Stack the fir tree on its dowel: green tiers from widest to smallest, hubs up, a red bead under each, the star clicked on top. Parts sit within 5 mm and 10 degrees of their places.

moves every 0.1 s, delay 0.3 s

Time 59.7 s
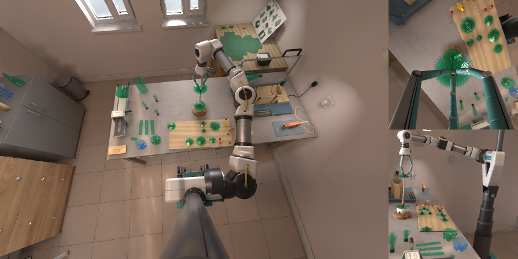C567 R511699422500600499419500442017t500485699i513508699m487507699e558631346

R499499498
hold
R499500498
R499502498
R499504498
R499506498
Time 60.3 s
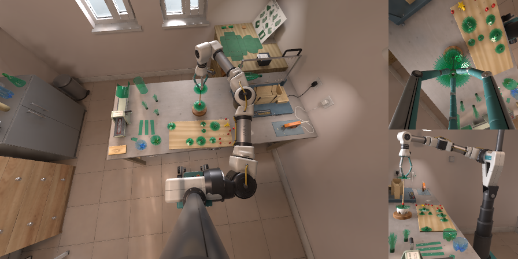C567 R511700423500600500419500442017t500485699i513508699m487507699e558632346

R499506498
R499506498t500509498i487491495m514493495
R499505498
hold
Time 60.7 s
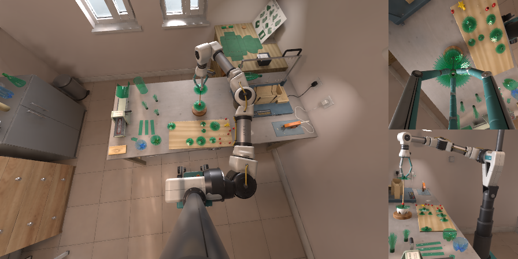C567 R511702423500600500419500442017t500485699i513508699m487507699e558633346

R499501498
hold
hold
R499509498501500501500i488493495m512494495
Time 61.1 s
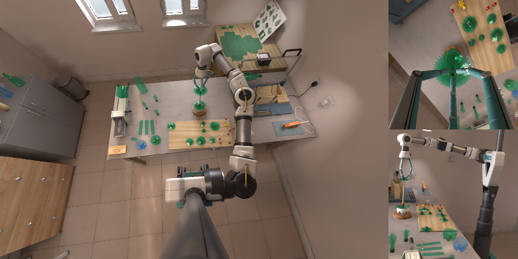C567 R511704422500600500419500442017t500485699i513507699m487507699e559633346

R500521498502500501500t500508497i490494496m510494496
R500534497503500502500t500507498i491495497m509495497
R500541497504501502500t500506498i492495497m508495497
R500544497504501503500m508496497
R500544497504500503500i493495497m507496497
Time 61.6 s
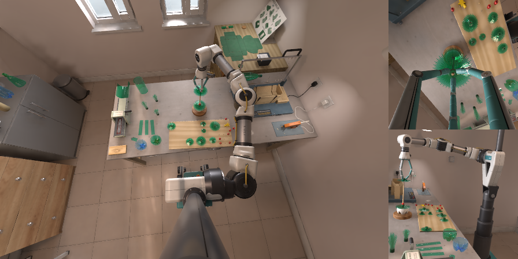C567 R511708423499600501419500442017t500484699i513507699m487507699e562636346

R500542497505500504500t500506499i493496498e517519499
R500536496506500504500t500505499i494496498
R501523495510500506500m507496498
R502510494512500508500
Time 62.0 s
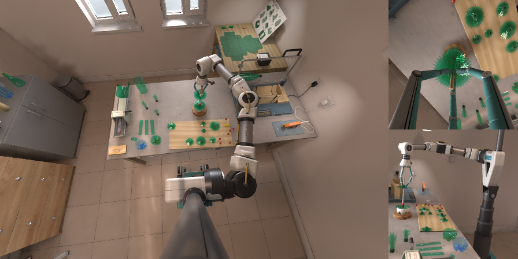C567 R511723422496600506418500442018t500484699i513507699m487507699e567643346

R502502494512500509500
R502499494510500507500i495496499m506497498
R500499496506500504500i495496498m508496497
R499499497503500502500
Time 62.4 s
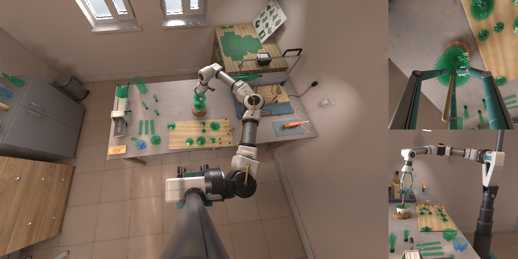C567 R511730422490598517418501442018t500484700i512507699m486508699e579644343

hold
Ri497496499
hold
hold
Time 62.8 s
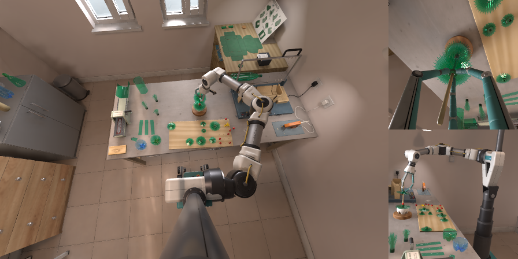C567 R511730422485596524418501442018t500484700i512507699m486508699e583644341

R499508498
R499517499499500499500
R499528499
R499534499t500506498m506495498
R500537498
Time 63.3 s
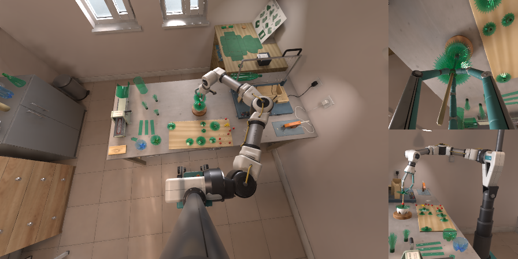C567 R511731422484596524418501442018t500483700i512507699m486508699e583645341

R500537498
R500535499
R500530498
R499519498
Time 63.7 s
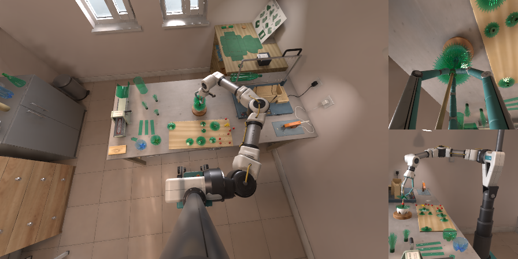C567 R511743422485596523418501442018t500483700i512507699m486507699e581651342

Rt500505499i498497499m505496498
R499501499t500502500i500499500m502499500
R499498499t500499500i501500500m500501500
Rt500499500i502501500m499501500
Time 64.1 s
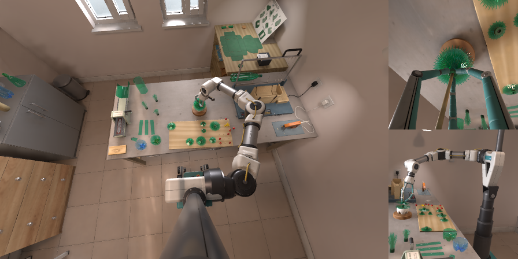C567 R511752422485596523418501442018t500484700i512507699m486507699e580656342

Rt500498500i502501500m498501500
Rt500498500i502501500m498501500
Rt500496500i504502500m497502500
Ri504502500
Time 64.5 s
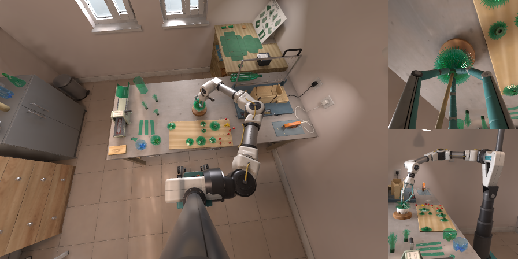C567 R511753422485596523418501442021t500482700i513508699m485508700e580656342

hold
Rm499501500
R500493497i501501501
R501484494
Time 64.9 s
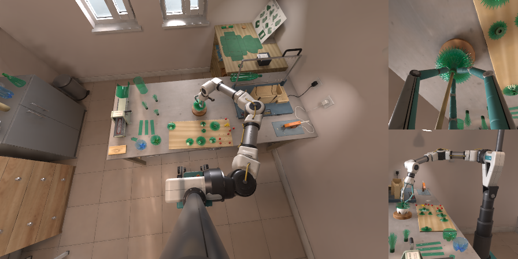C567 R511753422485596523418501442029t500478700i517510699m482510700e580656342

R503479483
R505481466
R515490453499500499500e535482484
R528498449497500498500
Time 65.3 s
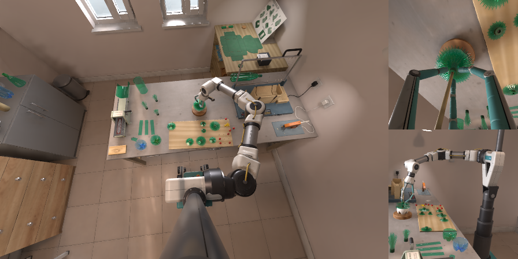C567 R511750421485596523418501442031t500478700i519511700m481511700e582653342

R542506453495500497500
R550511459493500496500
R555514463493500496500
R556515465493500496500
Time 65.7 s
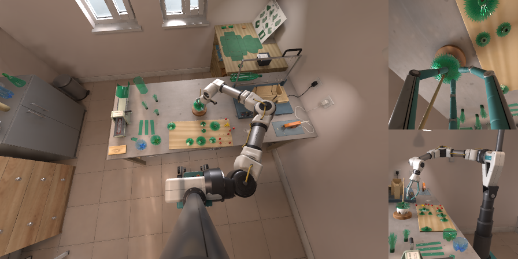C567 R518747407486596522418502442031t500478700i519511700m481511700e595648336

R556515465493500496500
R556515465493500496500
R556515466494500496500
R556515466494500495500e529502472
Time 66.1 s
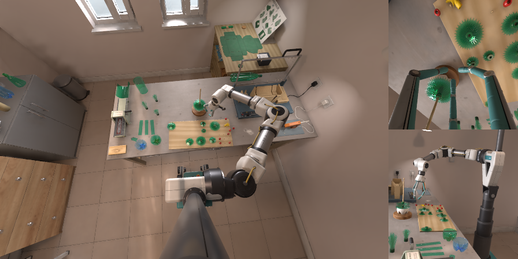C567 R534752396490598516418501442031t500478700i519511700m481511700e604649329

R556515465493500495500
R555515466493500495500
R554518466494500496500
R551522467495500497500
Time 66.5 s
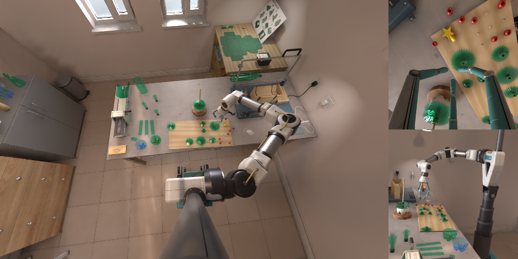C567 R555757382495600508418501442031t500478700i519511700m481511700e617649317

R544525469
R532524475
R520518483499499499500e508504487
R509510491
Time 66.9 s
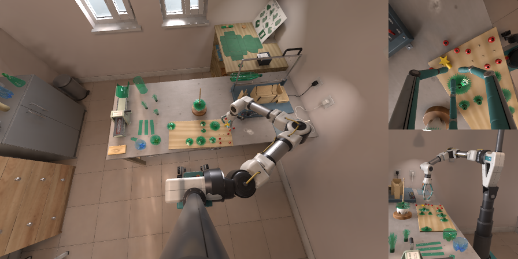C567 R574763371499600501418500442031t500478700i519511700m481511700e625651306

R503503497500500499500
hold
hold
hold
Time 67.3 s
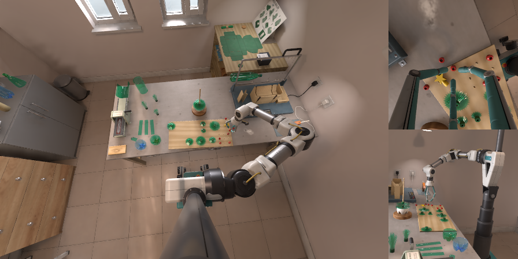C567 R580771366500600500419500442031t500478700i519511700m481511700e627653304

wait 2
R499505499
R498512499
R498517499
R499518499
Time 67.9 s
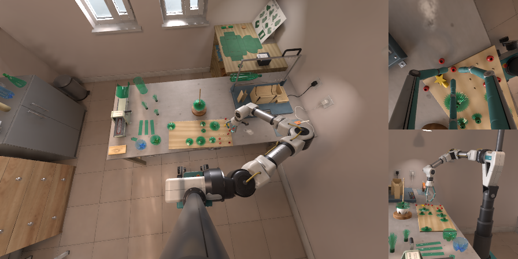C567 R581771366500600500418500442031t500478700i519511700m481511700e627653304

R499517499
R499515499
R499510499
hold
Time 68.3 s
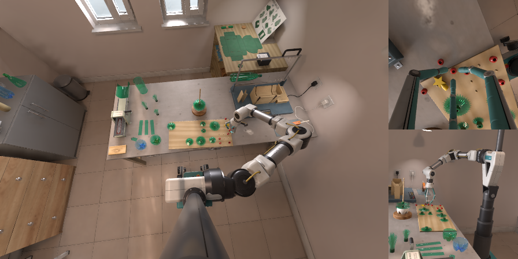C567 R581777365500600500418500442031t500478700i519511700m481511700e625656306

hold
Rt500504500i497498500m503499500
Rt500506500i495497500m505497500
Rt500506500i495497500
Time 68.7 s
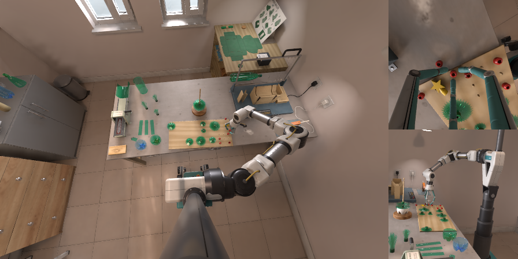C567 R581780366500600500418500442031t500478700i519511700m481511700e625657306

Rt500506500i495497500m505497500
Rt500506500i495497500m505497500
Rt500506500i495497500m505497500
Rt500503498i496497498m503498498
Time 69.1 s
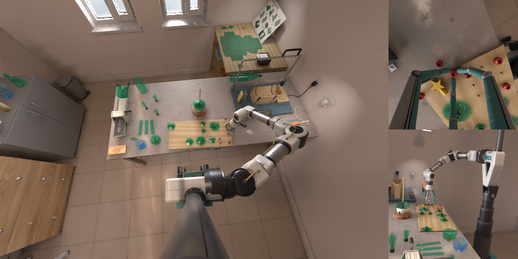C567 R580781366500600500418500442020t500484700i514508700m486508700e625657306

Rt500507497i491494496m508495496
Rt500511495i486491493m514492494
Rt500512496i485491494
Rm514492495
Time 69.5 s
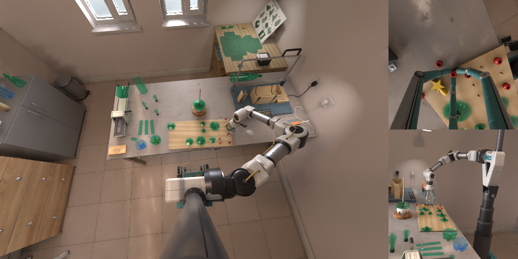C567 R581780366500600500418500442015t500487700i511507700m488507699e625657306

Ri487491494
hold
hold
R499487499
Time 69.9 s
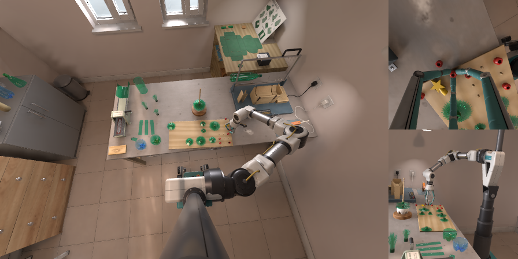C567 R581780366500600500418500442013t500488699i511507699m489507699e625657306

R498475500
R493458504
R487449508e503482497
R476445517e494481510
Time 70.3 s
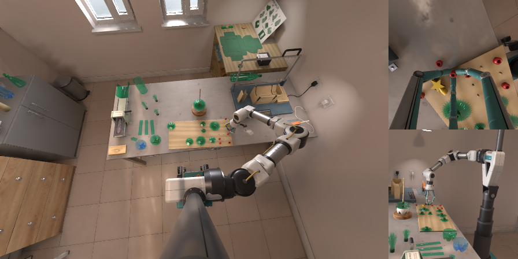C567 R580777366500600500418500442013t500488699i511507699m489507699e625656305

R468447523
R462449528m513491494
R460450530
R460450529
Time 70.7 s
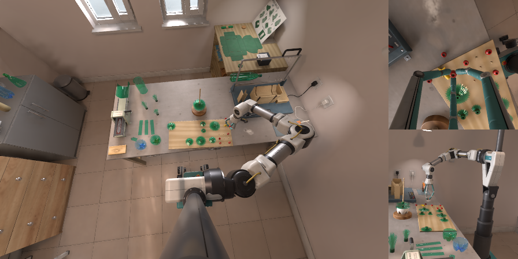C567 R574760371500600501418500442013t500488699i511507699m489507699e624649307

R460450530
R460451529
R460451530
R460451529e468480527
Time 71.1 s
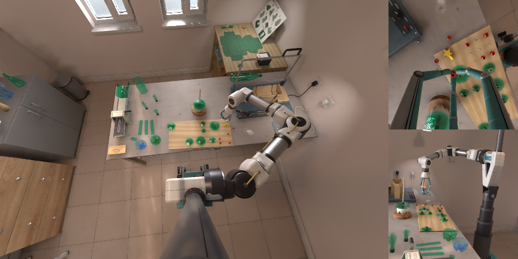C567 R561744381500600500418500442013t500487699i511507699m489507699e617644317

R460451529
R460450529
R460451529
R460451530
